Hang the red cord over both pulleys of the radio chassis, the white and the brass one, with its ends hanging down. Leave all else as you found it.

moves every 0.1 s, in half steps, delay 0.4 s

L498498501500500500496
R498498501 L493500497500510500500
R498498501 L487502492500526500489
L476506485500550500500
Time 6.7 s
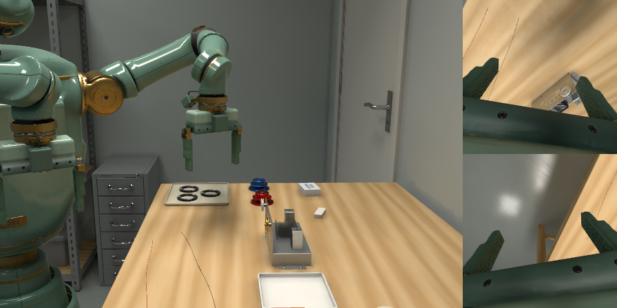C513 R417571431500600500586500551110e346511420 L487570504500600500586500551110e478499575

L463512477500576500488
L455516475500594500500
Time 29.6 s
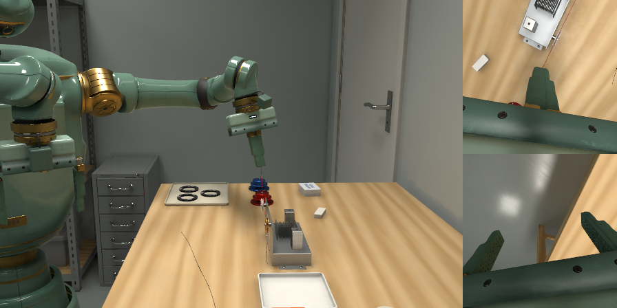C513 R417571431500600500586500551110e346511420 L515572513521596483404517478000e479536588

hold
L498504501
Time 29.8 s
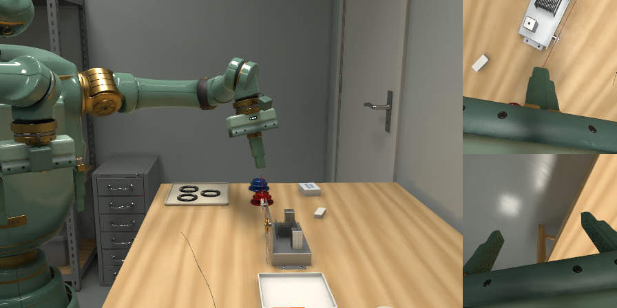C513 R417571431500600500586500551110e346511420 L515573513521596483404517478000e479536588

L498506501
L498508501
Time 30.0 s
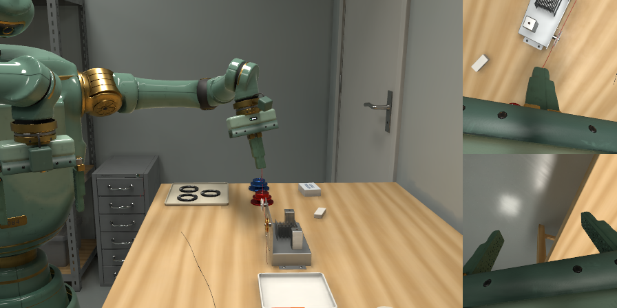C513 R417571431500600500586500551110e346511420 L515573513521596483404517478000e479536588

L498508501
L498514504
L499520506
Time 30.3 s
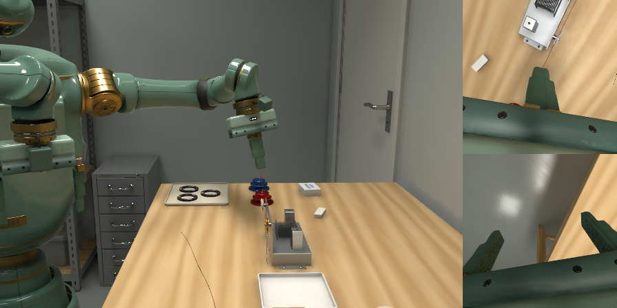C513 R417571431500600500586500551110e346511420 L515574513521596483404517478000e479536588

L499528513e491506516
L499534520e488512515
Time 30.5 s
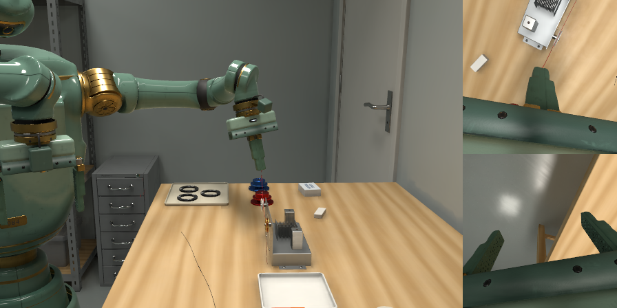C513 R417571431500600500586500551110e346511420 L515575513521596483404517478000e479536588

L498542523
L501548519
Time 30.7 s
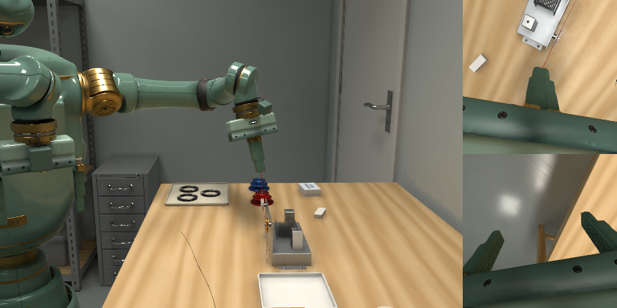C513 R417571431500600500586500551110e346511420 L515576513521596483404517478000e478537589

L499552510
L499552498
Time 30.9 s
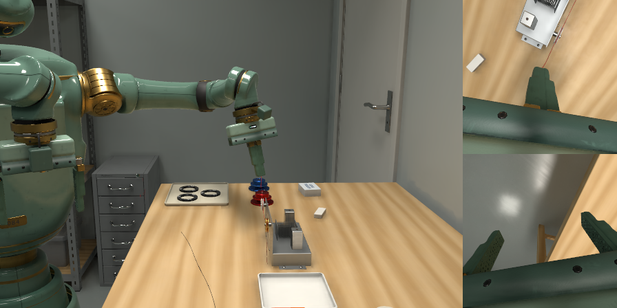C513 R417571431500600500586500551110e346511420 L515580515521596483404517478000e477538591

L499544491
L499530488
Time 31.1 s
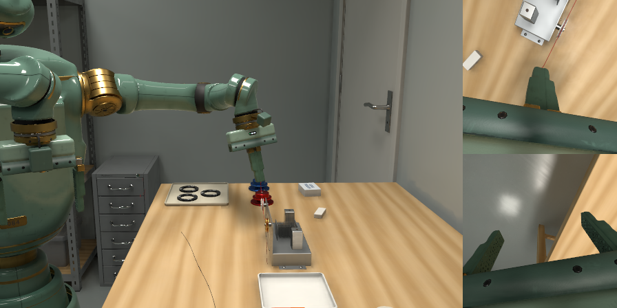C513 R417571431500600500586500551110e346511420 L515585517521596483404517478000e475541593

L498516494
L499504498
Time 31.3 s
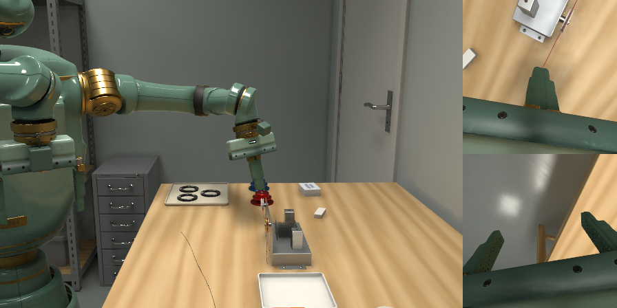C513 R417571431500600500586500551110e346511420 L515591518521596483404517478000e475541593

hold
hold
